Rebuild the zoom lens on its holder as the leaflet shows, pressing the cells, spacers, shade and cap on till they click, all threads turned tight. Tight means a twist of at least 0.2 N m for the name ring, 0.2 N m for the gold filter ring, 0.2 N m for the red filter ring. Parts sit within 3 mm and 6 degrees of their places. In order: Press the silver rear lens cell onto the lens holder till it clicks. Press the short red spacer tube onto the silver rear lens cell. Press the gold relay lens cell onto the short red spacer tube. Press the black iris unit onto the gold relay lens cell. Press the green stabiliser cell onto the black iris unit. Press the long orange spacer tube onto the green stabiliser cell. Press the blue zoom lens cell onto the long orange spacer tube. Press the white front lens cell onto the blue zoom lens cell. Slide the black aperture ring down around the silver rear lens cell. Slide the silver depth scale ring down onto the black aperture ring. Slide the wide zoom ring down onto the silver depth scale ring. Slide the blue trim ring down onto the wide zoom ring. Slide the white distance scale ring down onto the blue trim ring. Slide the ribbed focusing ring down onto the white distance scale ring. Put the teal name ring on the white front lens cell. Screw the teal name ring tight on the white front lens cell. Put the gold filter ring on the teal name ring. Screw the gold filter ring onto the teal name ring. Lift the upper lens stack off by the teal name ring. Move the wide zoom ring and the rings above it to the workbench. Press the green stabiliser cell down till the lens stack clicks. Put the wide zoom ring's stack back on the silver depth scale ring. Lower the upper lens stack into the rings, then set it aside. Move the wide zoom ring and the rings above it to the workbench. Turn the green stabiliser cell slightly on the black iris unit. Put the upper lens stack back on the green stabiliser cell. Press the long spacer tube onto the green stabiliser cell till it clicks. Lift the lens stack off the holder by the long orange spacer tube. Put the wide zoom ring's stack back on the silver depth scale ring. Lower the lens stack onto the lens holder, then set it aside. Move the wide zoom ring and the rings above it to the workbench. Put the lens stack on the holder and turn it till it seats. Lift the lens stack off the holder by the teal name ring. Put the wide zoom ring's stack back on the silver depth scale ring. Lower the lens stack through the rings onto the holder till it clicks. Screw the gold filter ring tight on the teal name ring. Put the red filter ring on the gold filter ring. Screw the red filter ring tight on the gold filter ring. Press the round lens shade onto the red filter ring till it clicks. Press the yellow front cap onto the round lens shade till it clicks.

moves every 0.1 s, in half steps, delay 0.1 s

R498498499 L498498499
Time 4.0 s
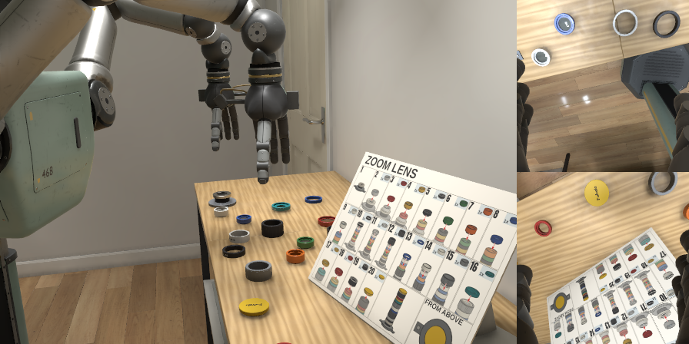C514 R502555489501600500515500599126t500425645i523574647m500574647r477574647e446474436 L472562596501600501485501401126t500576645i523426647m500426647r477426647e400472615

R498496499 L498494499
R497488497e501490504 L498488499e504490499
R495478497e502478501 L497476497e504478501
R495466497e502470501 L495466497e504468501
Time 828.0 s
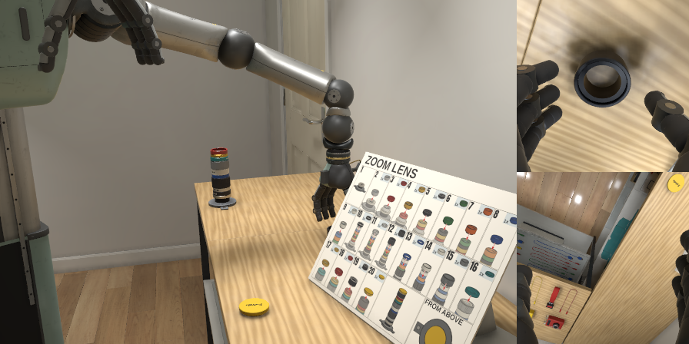C514 R446502438501600500577500564126t500425645i523574647m500574647r477574647e368422435 L544613576500600500557500418077t500548645i523454646m500453646r477454647e483505596

L498538499t500492500i500504500m500504500r500504500
L496536499t500497500r500503500
L498520500t500498500m500502500r500501500
L496508501t500490499i500507500m500506500r500506500
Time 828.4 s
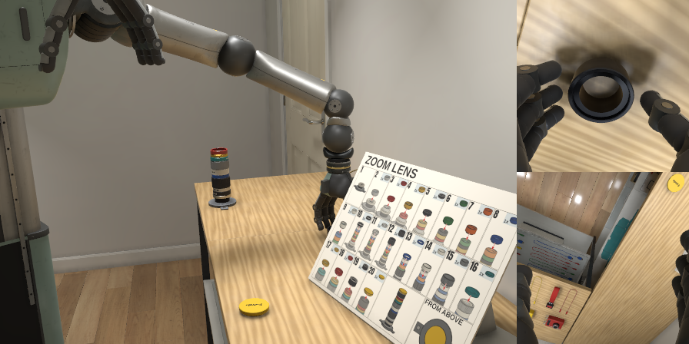C514 R446503438500600500577500564126t500425645i523574647m500574647r477574647e369422435 L544620575500600500557500418069t500543645i523457646m500456646r477457647e483510593

Lt500499500i500502500m500502500r500501500
Lt500496500i500502500m500503500r500503500
Li500501500
Lt500495500i500505500m500505500r500505500
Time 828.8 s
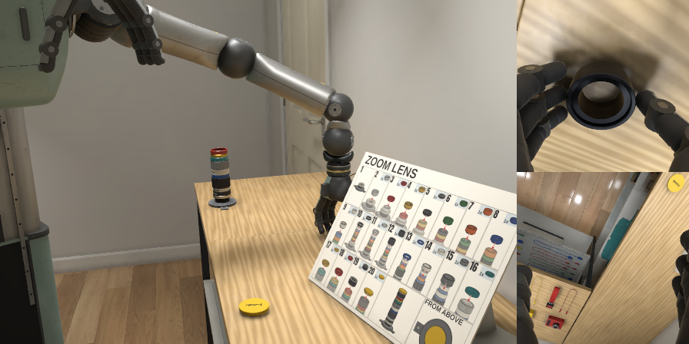C514 R446502438501600500577500564126t500425645i523574647m500574647r477574647e368422435 L544621576500600500557500418062t500539645i523461646m500460646r477460647e483511592

Li500508500m500508500r500508500
Lt500495500i500511500m500511500r500511500
Lt500501500i500505500m500499500r500505500
Li500505500m500498500r500505500
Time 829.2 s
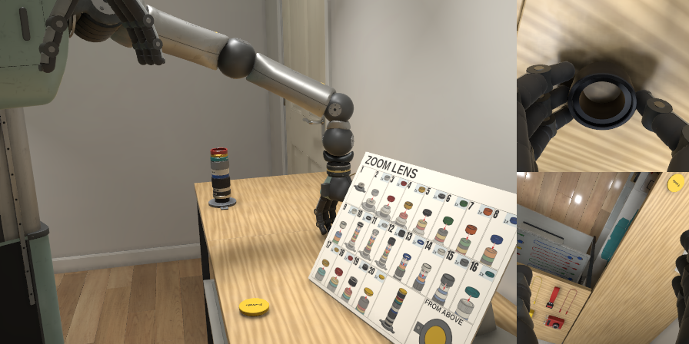C514 R446503438501600500577500564126t500425645i523574647m500574647r477574647e368422435 L545621576500600500557500418055t500537645i523469646m500464647r477468647e483511592

Lt500495500i500501500m500503500r500502500
Lt500484497i500506499m500510499r500507499
Lt500475493i500510497m500515497r500511497
Lt500474492i500511497m500516497r500512497
Lt500474492i500512497m500519496r500513496
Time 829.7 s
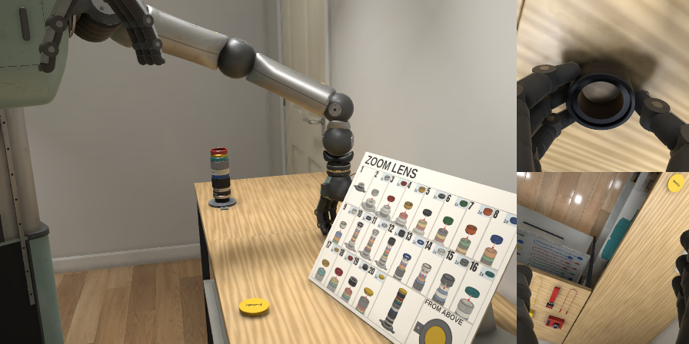C514 R446503438501600500577500564126t500425645i523574647m500574647r477574647e368422435 L545621576500600500557500418053t500534645i523472646m500463647r477471647e483511592

Lr500513497
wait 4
L496494501
hold
hold
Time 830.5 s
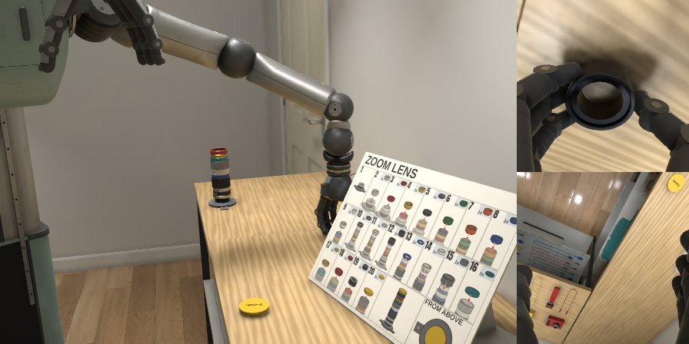C514 R446503438501600500577500564126t500425645i523574647m500574647r477574647e368422435 L545621576500600500557500418052t500533644i523473646m500464647r477472646e483511592

hold
L493464504
L487434515
L476426553500498498500
L459438586
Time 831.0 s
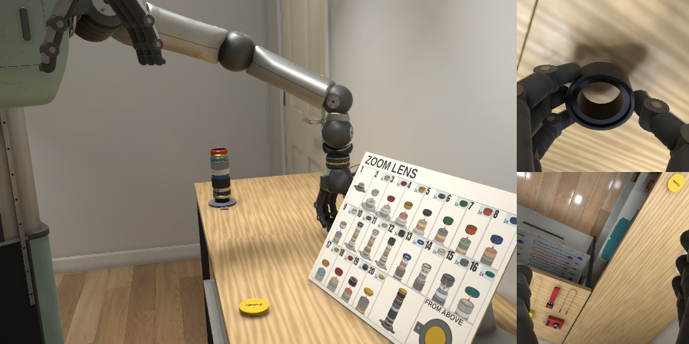C514 R446503438500600500577500564126t500425645i523574647m500574647r477574647e369422435 L544616576500600500557500418052t500533644i523473646m500464647r477472646e482505597

L451444598
L447446599
L445446595499500502500
L442446594
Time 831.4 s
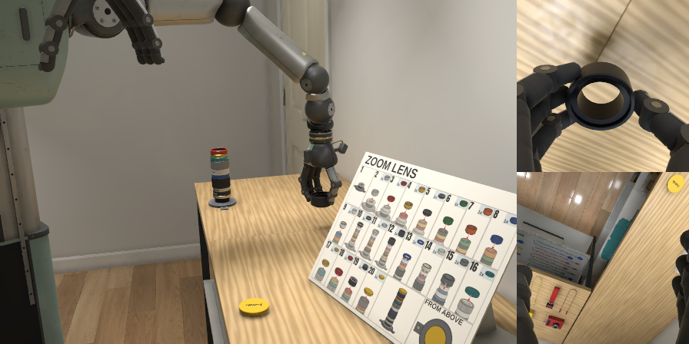C514 R446502438501600500577500564126t500425645i523574647m500574647r477574647e368422435 L535602597501600500558499419052t500533644i523473646m500464647r477472646e480475605

L438446595
L433448592e473436508
L430448586e470444511
L426446585
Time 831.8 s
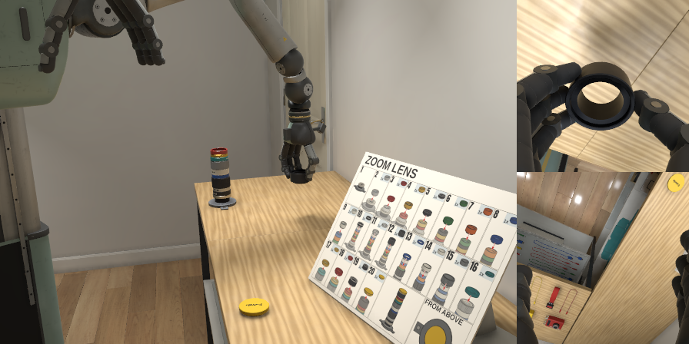C514 R446503437500600500577500564126t500425645i523574647m500574647r477574647e369422435 L523591616501600500558500418052t500533644i523473646m500464647r477472646e476456605

L420446581
L418448571
L412448564
L408448561
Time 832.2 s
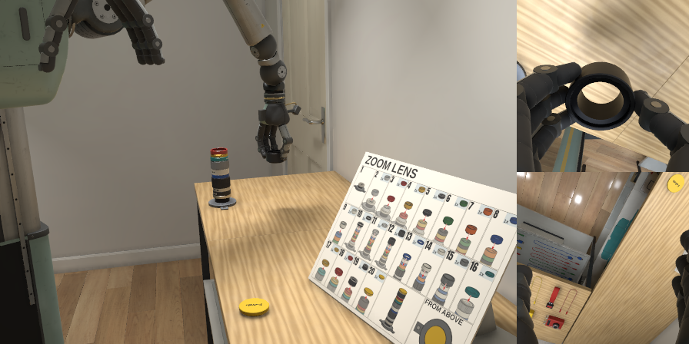C514 R446502438501600500577500564126t500425645i523574647m500574647r477574647e369422435 L506580634501600500558499418052t500533644i523473646m500464647r477472646e469443607

L403450560
L404452554
L399454551
L398460545
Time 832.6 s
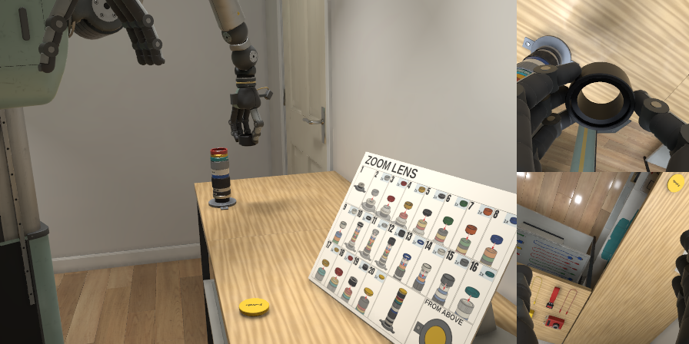C514 R446503438500600500577500564126t500425645i523574647m500574647r477574647e369422435 L486569647501600500558500418052t500533644i523473646m500464647r477472646e461434607

L397472541e462482515
L402486536e466494520
L420506527e483510523
L441518520
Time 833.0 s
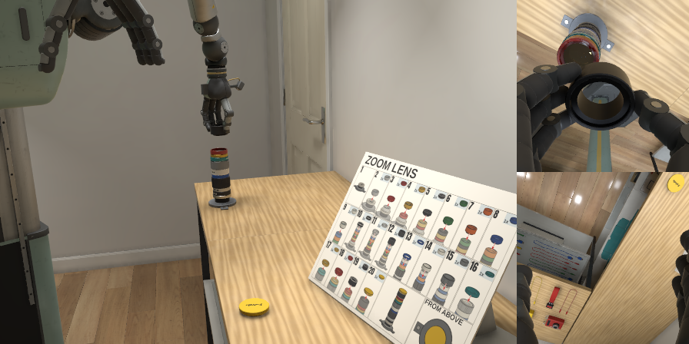C514 R446503438500600500577500564126t500425645i523574647m500574647r477574647e369422435 L467564655501600500558500418052t500533644i523473646m500464647r477472646e453429610

L470514511
hold
L498498499
hold
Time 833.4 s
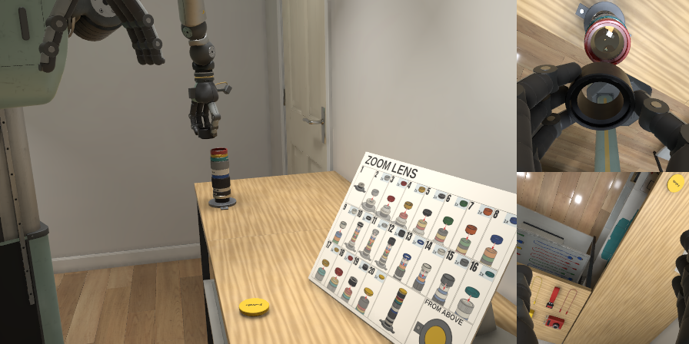C514 R446503438500600500577500564126t500425645i523574647m500574647r477574647e369422435 L457566659500600500558500418052t500533644i523473646m500464647r477472646e452432612

hold
hold
L497500503
hold
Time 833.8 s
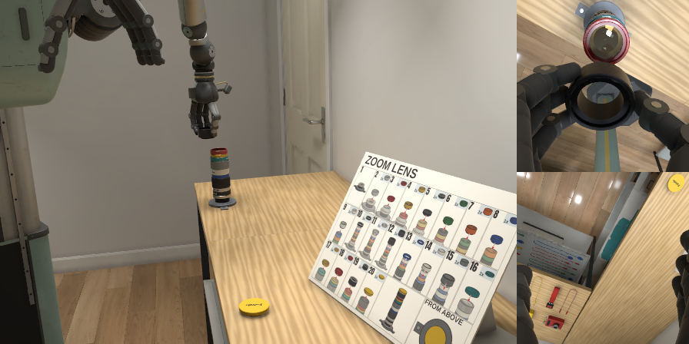C514 R446503438501600500577500564126t500425645i523574647m500574647r477574647e369422435 L457566659500600500558500418052t500533644i523473646m500464647r477472646e452431612

L498500500
hold
hold
hold
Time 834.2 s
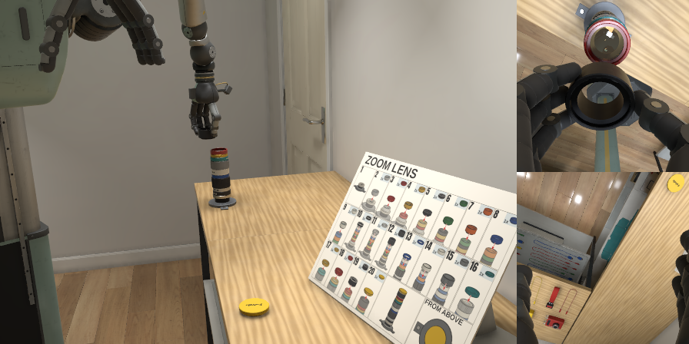C514 R446503438501600500577500564126t500425645i523574647m500574647r477574647e369422435 L457567659500600500558500418052t500533644i523473646m500464647r477472646e452432613

L512504507502500500500
L526512514502500501500
L530520515503500503500
L526524514
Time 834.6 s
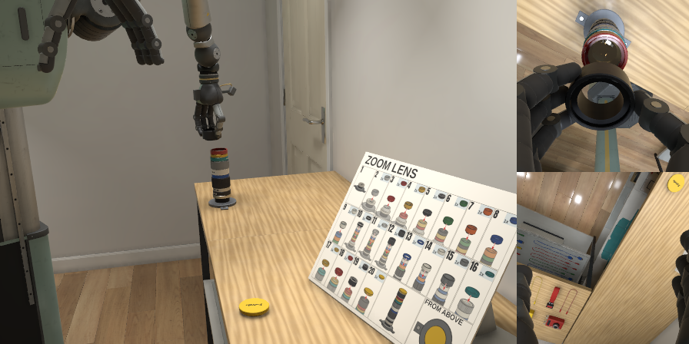C514 R446502438501600500577500564126t500425645i523574647m500574647r477574647e369422435 L461569661499600501558501418052t500533644i523473646m500464647r477472646e453434613

L517526510
L505526505
L497520503
L496514501
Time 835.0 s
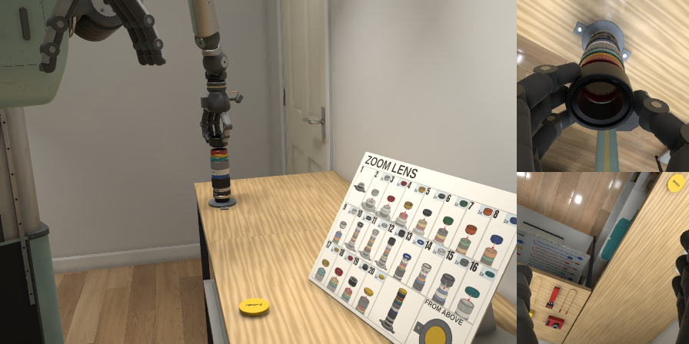C514 R446503438500600500577500564126t500425645i523574647m500574647r477574647e369422435 L464575663498600502558502418052t500533644i523473646m500464647r477472646e456439615

L498510499
L498506499
L498504500
L496502501
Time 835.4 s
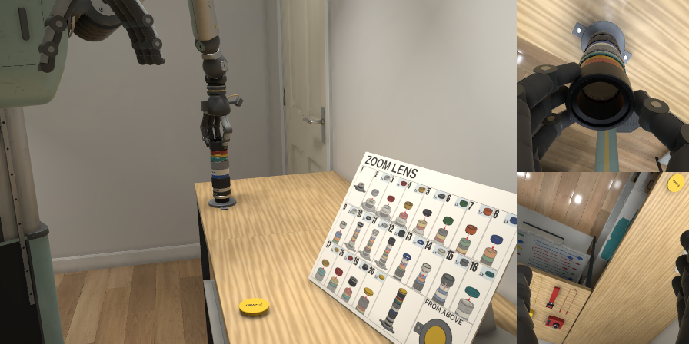C514 R446503438501600500577500564126t500425645i523574647m500574647r477574647e369422435 L464577663499600502558502418052t500533644i523473646m500464647r477472646e457442616

L496500501
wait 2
L498502499
L498504499
hold
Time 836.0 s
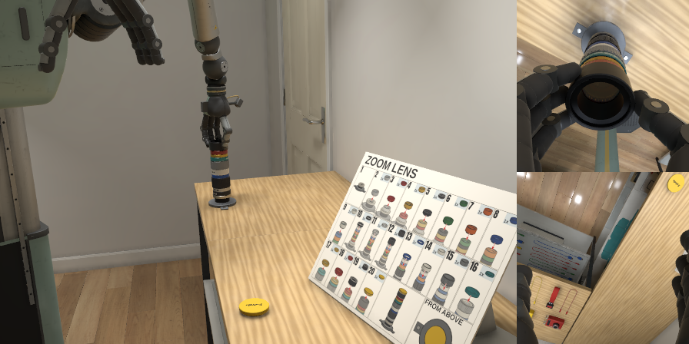C514 R446503438501600500577500564126t500425645i523574647m500574647r477574647e369422435 L464578663499600502558502418052t500533644i523473646m500464647r477472646e457442616

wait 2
L498508499
L498510499
L497510497
hold
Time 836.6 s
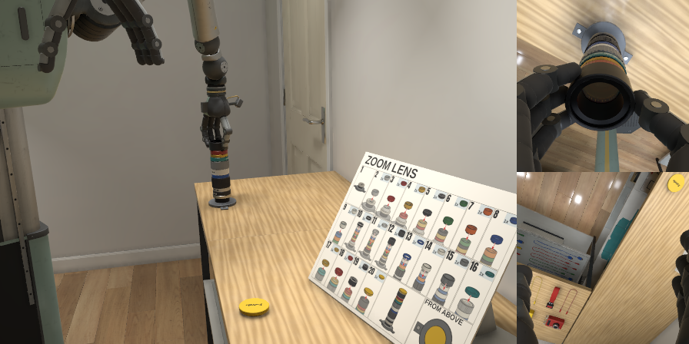C514 R446503438501600500577500564126t500425645i523574647m500574647r477574647e369422435 L464578663499600502558502418052t500533644i523473646m500464646r477472646e457442616

hold
L498512499
L500514498
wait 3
L497514497
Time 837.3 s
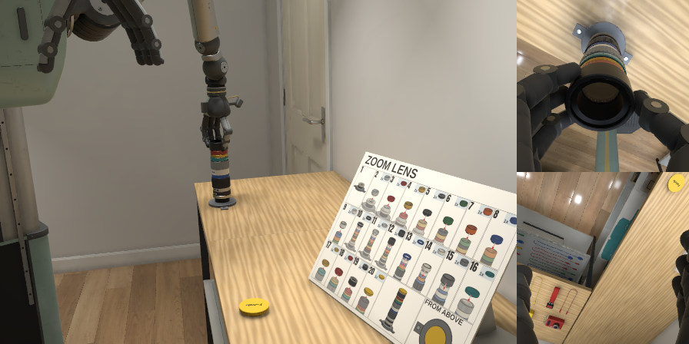C514 R446503438501600500577500564126t500425645i523574647m500574647r477574647e369422435 L464578663499600502558503418052t500533644i523473646m500464646r477472646e457443616

L497516497
Lm500518497
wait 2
L497510497
L498506499
L498504499
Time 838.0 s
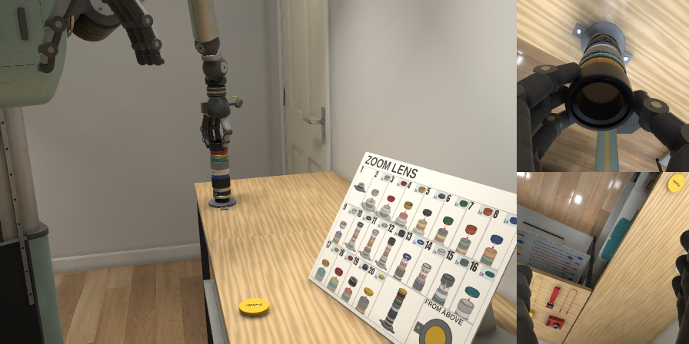C514 R446503438501600500577500564126t500425645i523574647m500574647r477574647e369422435 L464578663499600502558502418052t500533644i523473646m500464646r477472646e457443616

L498500499
hold
hold
hold
L498500500t500487497i500506499m500509499r500506499
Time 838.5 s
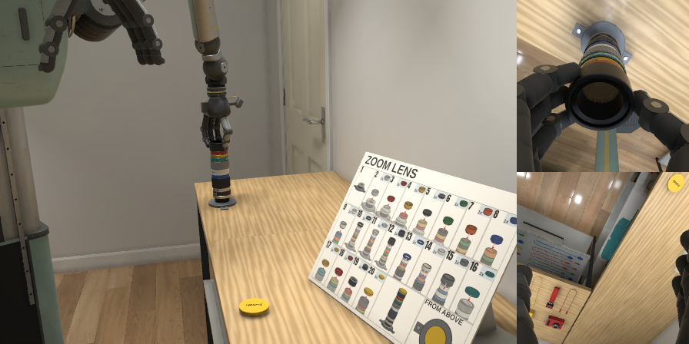C514 R446502438501600500577500564126t500425645i523574647m500574647r477574647e369422435 L464578663499600502558502418052t500533644i523473646m500463647r477472646e457442616

Lt500500499i500501500m500501500r500501500
Lt500501500i500499500m500499500r500499500
hold
Lt500500501i500499500m500499500r500499500
L496498501t500501500i500499500m500499500r500499500
Lt500503500i500496500m500496500r500496500
Lt500504500i500495500r500496500
Lt500502500m500498500r500496500
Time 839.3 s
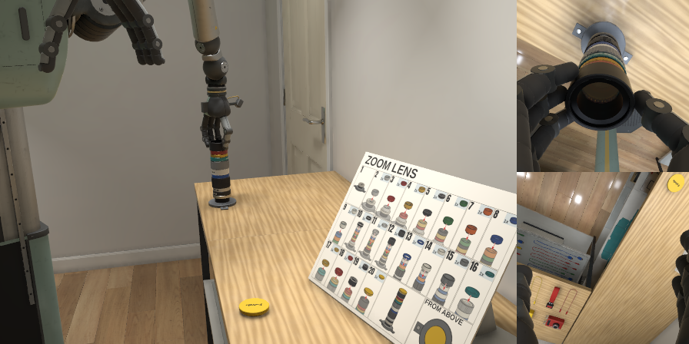C514 R446503438501600500577500564126t500425645i523574647m500574647r477574647e369422435 L464578663499600502558502418057t500536644i523471646m500461647r477469647e457442616

Li500496500r500497500
Lt500504500i500493500m500497500r500493500
Li500493500
Li500494501m500498500
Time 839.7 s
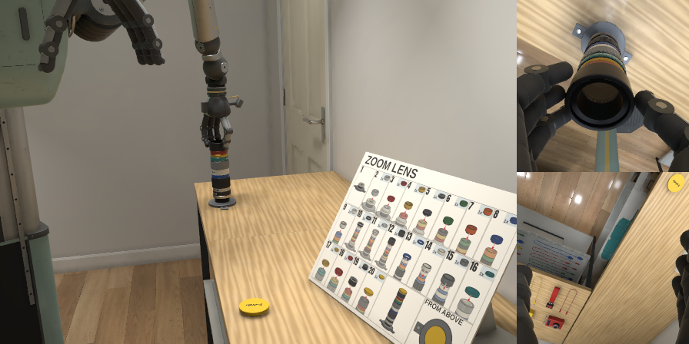C514 R446503438501600500577500564126t500425645i523574647m500574647r477574647e369422435 L464578663499600502558502418062t500538644i523466646m500458647r477465646e457442616

Lm500501500
Lt500502500m500502500
L498494499t500503500i500499500m500501500r500498500
L496466493498500499500t500506501i500496500m500497500r500495500
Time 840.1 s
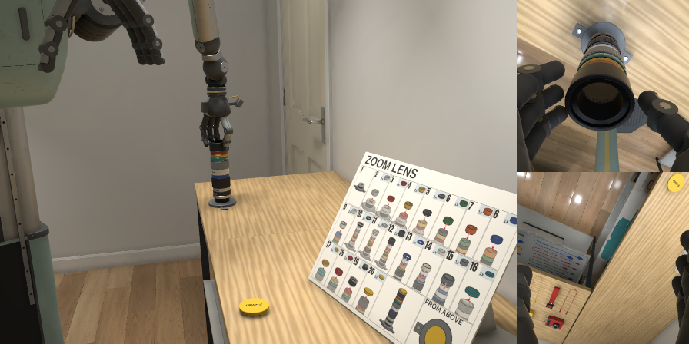C514 R446503438501600500577500564126t500425645i523574647m500574647r477574647e369422435 L464578663499600502558502418067t500542644i523459647m500457647r477460646e457442616

L493438481497500497500m500497500r500495500
L487438446497500497500
L482456408
L483482387e494452458
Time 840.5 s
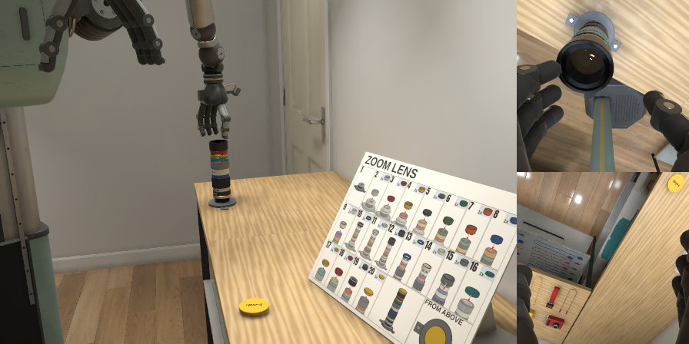C514 R446502438501600500577500564126t500425645i523574647m500574647r477574647e369422435 L463567654500600500558500418074t500547645i523455647m500455647r477455647e455433611

L485504384
L487520384
L487528386
L489532385
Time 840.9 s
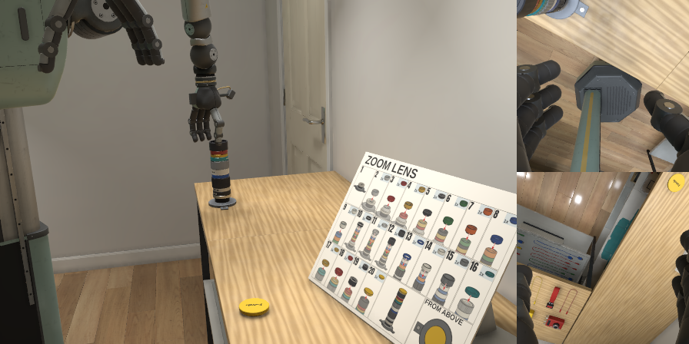C514 R446503438501600500577500564126t500425645i523574647m500574647r477574647e369422435 L460569628500600500558500418075t500547645i523455647m500455647r477455646e455424603

L492532387
L495530384
L498530381
L501532383
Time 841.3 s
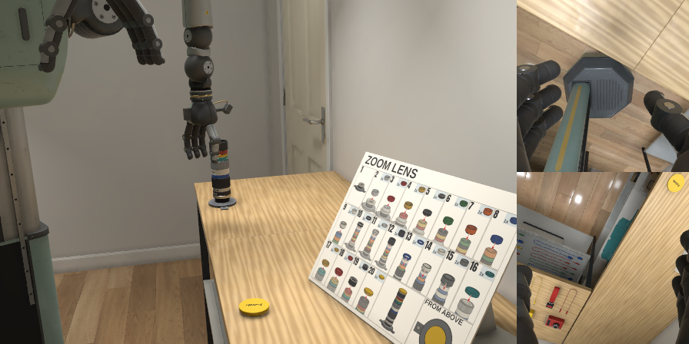C514 R446502438501600500577500564126t500425645i523574647m500574647r477574647e369422435 L459576603500600500558500418075t500547645i523455647m500455647r477455646e459426601

L500532387
L502532387
L508530387500500500500
L514530388
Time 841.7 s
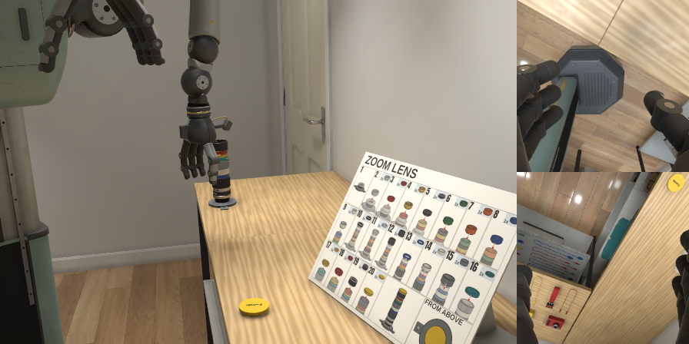C514 R446503438501600500577500564126t500425645i523574647m500574647r477574647e369422435 L460583577500600500558500418075t500547645i523455647m500455647r477455646e468437601

L518532387500500500500
L523532390
L526530391
L526526401
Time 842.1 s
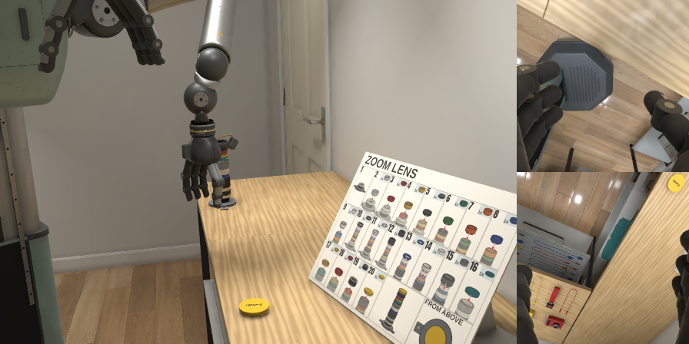C514 R446503438501600500577500564126t500425645i523574647m500574647r477574647e369422435 L464589555500600499558499418075t500547645i523455647m500455647r477455646e479460603

L525524408
L523524414e498674474
L522522421e501640451
L525520422e506606437
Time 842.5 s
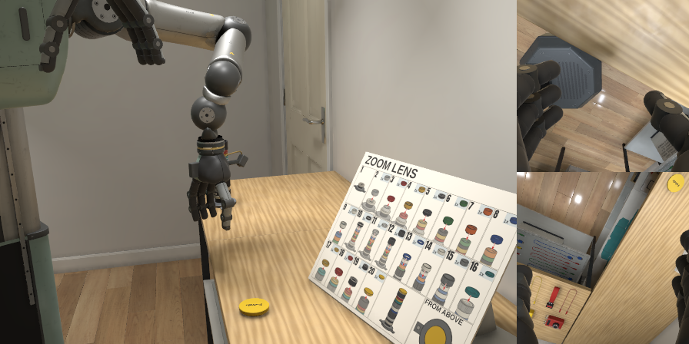C514 R446502438501600500577500564126t500425645i523574647m500574647r477574647e369422435 L471596533500600499558499419075t500547645i523455647m500455647r477455646e480498603

L526522420e517570424
L533524416e527538413
L536524411e528528409
L539526406e526520403
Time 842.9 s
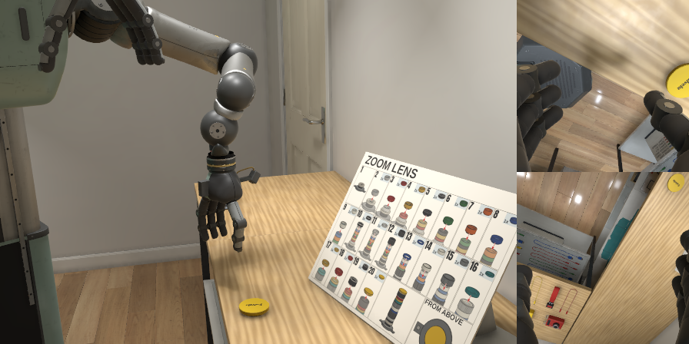C514 R446502438501600500577500564126t500425645i523574647m500574647r477574647e369422435 L477600517500600500558500419075t500547645i523455647m500455647r477455646e484514587

L542528400e526508395
L542526402e523496396
L539528413e516492404
L525534443e507496433
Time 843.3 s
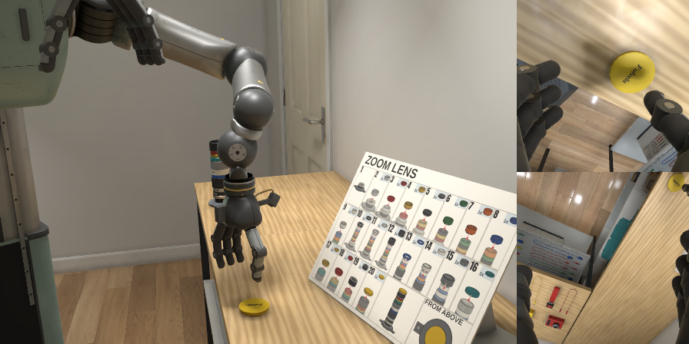C514 R446503438501600500577500564126t500425645i523574647m500574647r477574647e369422436 L487607495500600500558500419075t500547645i523455647m500455647r477455646e489516565

L510538473e501500461
L501522494
L498504500
hold
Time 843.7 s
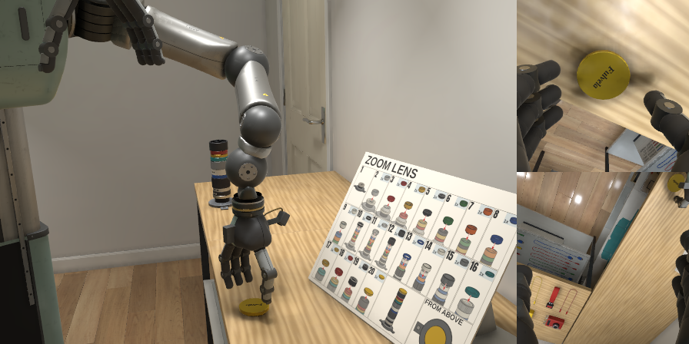C514 R446503438500600500577500564126t500425645i523574647m500574647r477574647e369422435 L491614486500600500558500419075t500547645i523455647m500455647r477455646e490515555

hold
L500526498502502501500t500499500i500502500m500502500r500502500
L503550497505502503500i500501500m500501500r500501500
L501544498504500501500t500494500i500503500m500503500r500503500
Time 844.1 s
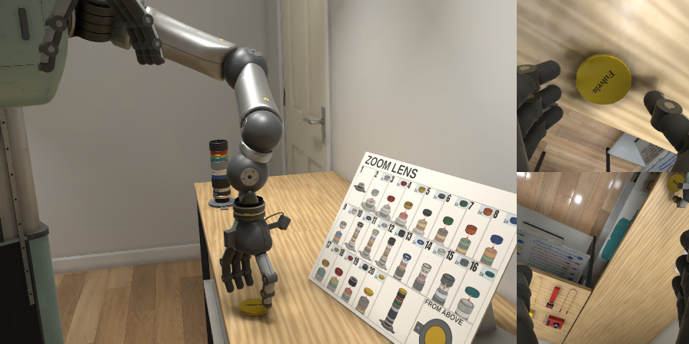C514 R446502438501600500577500564126t500425645i523574647m500574647r477574647e369422435 L491618487499600501557502418074t500547645i523456647m500455647r477455646e490516554

L500524500t500498500r500503500
Lt500496500i500504500m500504500r500504500
L497502503
L497502503t500492499i500505500m500505500r500504500
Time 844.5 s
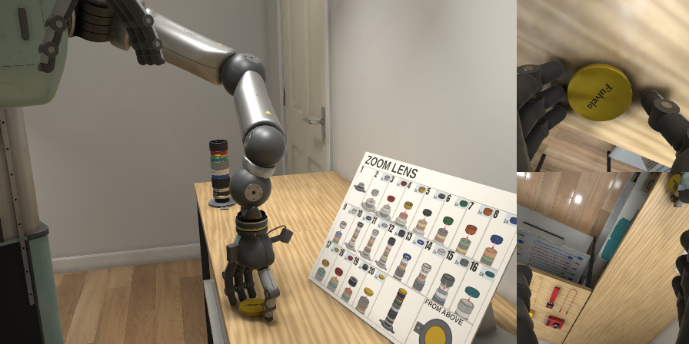C514 R446503438501600500577500564126t500425645i523574647m500574647r477574647e369422435 L492623486499600502558502418068t500544645i523459647m500458647r477459646e488519551

Lt500491499r500504500
Lt500487498i500506499m500506499r500506499
Lt500487498i500507499m500507499r500507499
Lt500488498i500507499m500508499r500508499
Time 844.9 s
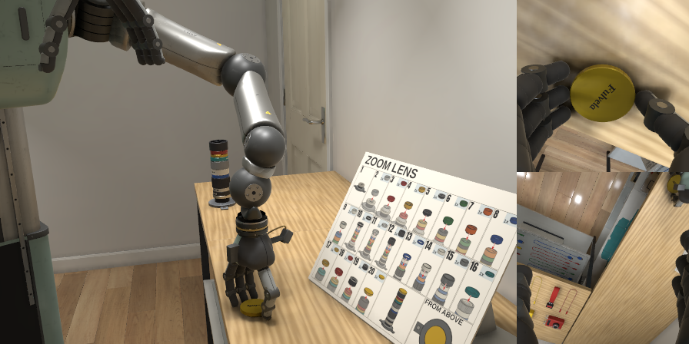C514 R446503438501600500577500564126t500425645i523574647m500574647r477574647e369422435 L492623486499600502558502418057t500537644i523464646m500463646r477464646e488519551

Lt500489499i500507500m500509500r500507500
Lm500511499r500506500
Lt500489499i500505500m500513499
hold
Lt500488498
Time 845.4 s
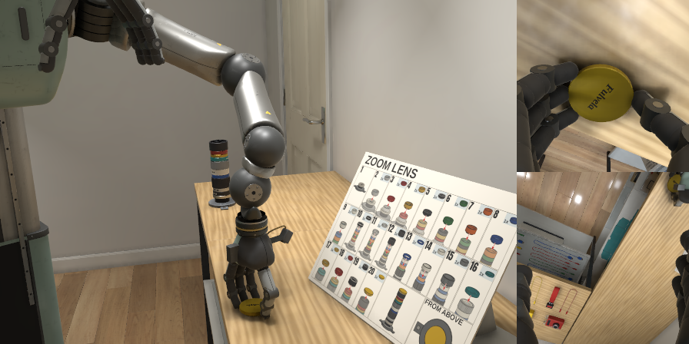C514 R446502438501600500577500564126t500425645i523574647m500574647r477574647e369422435 L492623486499600502558502418054t500535644i523470646m500463647r477470646e488519551

L497496503r500503500
L494468510500500498500
L492438520498500499500
L485436557498500499500
L478446596
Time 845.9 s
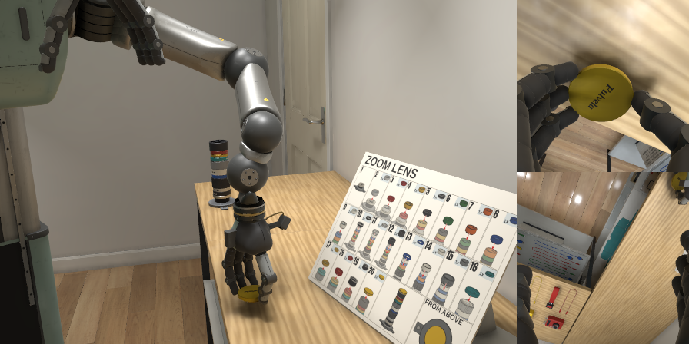C514 R446503438500600500577500564126t500425645i523574647m500574647r477574647e369422435 L491617488500600501558501418054t500534644i523470646m500463647r477471646e490516555

L474456615
L474460617
L474462615
L475462611
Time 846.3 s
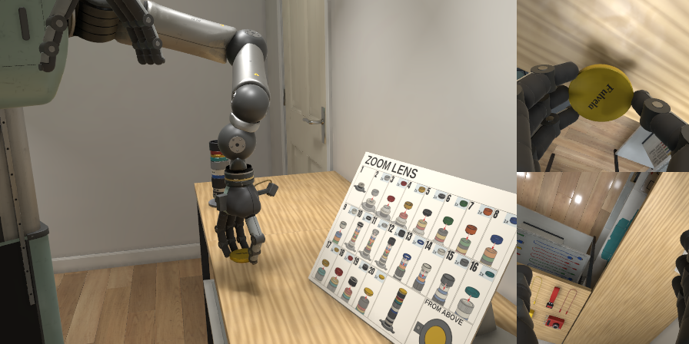C514 R446502438501600500577500564126t500425645i523574647m500574647r477574647e369422435 L486605515501600500558499418054t500534644i523470646m500463647r477471646e490506579

L475462611500500502500
L474462615
L472460616
L474460615498500500500
